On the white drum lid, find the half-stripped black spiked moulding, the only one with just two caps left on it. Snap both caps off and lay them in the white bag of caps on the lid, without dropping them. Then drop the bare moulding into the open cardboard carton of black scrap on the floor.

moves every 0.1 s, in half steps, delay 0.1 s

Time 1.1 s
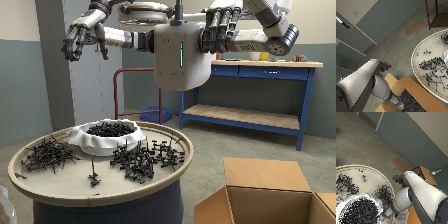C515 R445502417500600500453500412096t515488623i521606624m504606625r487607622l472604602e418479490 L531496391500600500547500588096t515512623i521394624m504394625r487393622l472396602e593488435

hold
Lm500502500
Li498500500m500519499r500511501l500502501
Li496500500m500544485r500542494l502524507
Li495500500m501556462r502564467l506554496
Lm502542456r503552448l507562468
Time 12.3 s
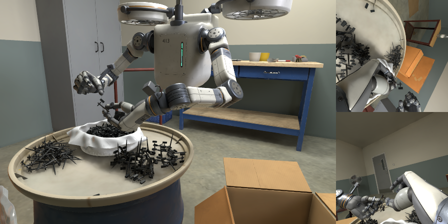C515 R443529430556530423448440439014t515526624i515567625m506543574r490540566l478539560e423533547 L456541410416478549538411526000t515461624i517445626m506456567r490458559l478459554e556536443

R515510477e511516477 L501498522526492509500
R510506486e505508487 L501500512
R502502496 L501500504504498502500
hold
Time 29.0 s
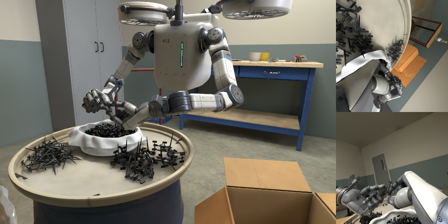C515 R451542422554528421447439442004t515533624i516559626m507544574r490541565l479539559e430540540 L456540414415467540542410515000t515461624i517445626m506456568r490458560l479460555e557538446

Rt500506499m500500497r500500497
Ri501494498m500500497l500501498
hold
Rr499501498
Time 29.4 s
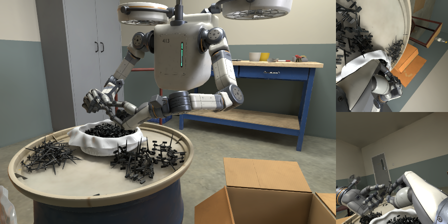C515 R451542422554528421447439442004t515533625i516559626m507544570r490540562l479540556e430540540 L457540414415467540542410515000t515461624i517445626m506456568r490458560l479460555e557538446

Rt500509497i501491497m500500498l500500499 Lt501496499
Rt501510497i502490497m500500497r500501497l500501498
R500500497504496499500
R499498496510488500500m500500497r500501497l500501498
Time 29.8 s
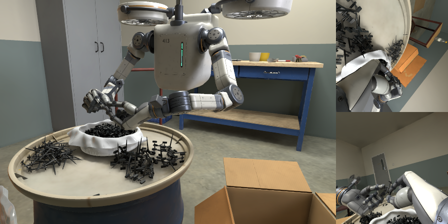C515 R451543422555529422447440440003t515534624i516559626m507544567r490541559l478541554e429539540 L457540414415467540542410515000t515461624i517445626m506456568r490458560l479460555e557538446

R499496496512484504500m500500497l500501498
R498498494513486505500
R501500494511488505500m500501498r500501498l500500498
R499502496507492503500
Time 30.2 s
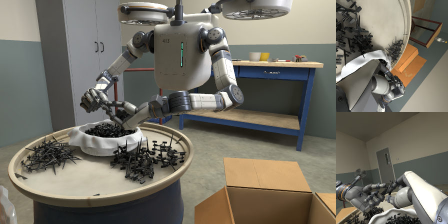C515 R451542421561537430455444431003t515534624i517559626m507544564r490542557l478542552e421533537 L457540414415467540542410515000t515461624i517445626m506456568r490458560l479460555e557538446

R499502496
hold
R500502497
R496506498
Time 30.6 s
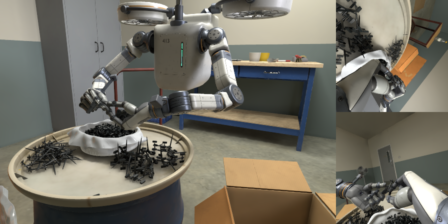C515 R451543421563539432457445428004t515534624i517559626m507545563r490543556l478542551e418529535 L456540414415467540542410515000t515461624i517445626m506456568r490458560l479460555e557538446

R492510499
R486510500
R488508501
hold
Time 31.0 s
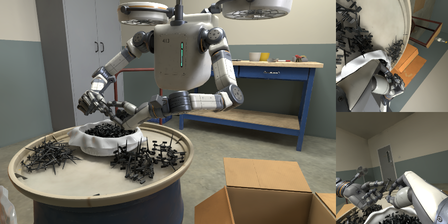C515 R449545421563539432457445429004t515534624i517559626m507545563r490543556l478541551e417528534 L456540414415467540542410515000t515461624i517445626m506456568r490458560l479460555e557538446

hold
hold
R490496514509502506500
R481490528516504513500t503509497i501490497
R487494534521506519500
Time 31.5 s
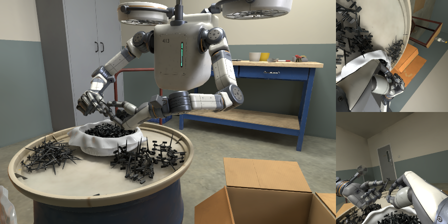C515 R448545423561543433458447427004t515534624i517559626m507545563r490543556l478541551e416526538 L456540414415467540542410515000t515461624i517445626m506456568r490458560l479460555e557538446

R499502533525506524500
R512512528527506525500
R520516525527506525500e521522512
R522520521526506523500t500509498
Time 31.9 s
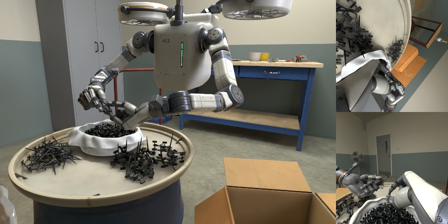C515 R448547430549565441463454419004t517534624i516559626m507545563r490543556l478541551e420530544 L457540414415467540542410515000t515461624i517445626m506456568r490458560l479460555e557538446

R521524519523506523500
R515532514517504517500
R509542509511502509500
R503546505e522520504
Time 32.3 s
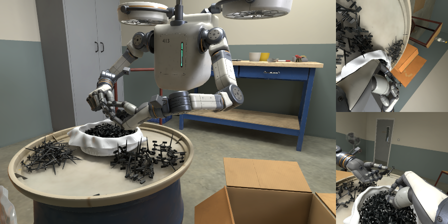C515 R451553433536579450466461414004t517534625i516559626m507545563r490543556l478541551e423534544 L456540414415467540542410515000t515461624i517445626m506456568r490458560l479460555e557538446

R501544502501500502500e527524508
R500532500e521518505
R500522500e510508503
hold
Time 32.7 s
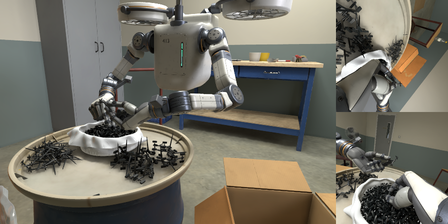C515 R451561434535580451466462414003t517534625i516559626m507545563r490543556l478541551e428537545 L457540414415467540542410515000t515461624i517445626m506456568r490458560l479460555e557539446

hold
hold
R500506500t497507498l500500501
Rt497502499i500495498m500500502r500498502l501499502
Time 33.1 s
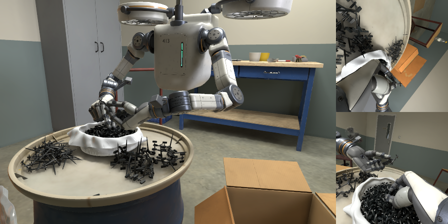C515 R451561434535580451466462414003t519535624i516560626m507545563r490543556l478541551e428537545 L457540414415467540542410515000t515461624i517445626m506456568r490458560l479460555e557539446

Rt497496500i500503499m499499505r500498506l501498505
Rt497493500i499506499m499497508r500498509l501498507
Rt496492500i499506499m499499508l500499506
Rt496491501i499505500
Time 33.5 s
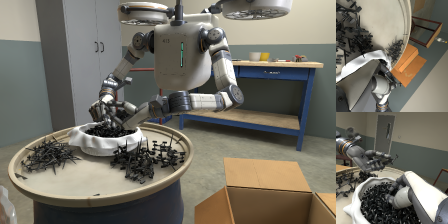C515 R451561434535580451466462414005t518534624i516563625m506544568r490541561l479539555e428537545 L457540414415467540542410515000t515461624i517445626m506456568r490458560l479460555e557539446

Rt496491500i500502500m500500502r500500502l500500502
Rt495492501m500500502
Rt495492501i500499500
hold
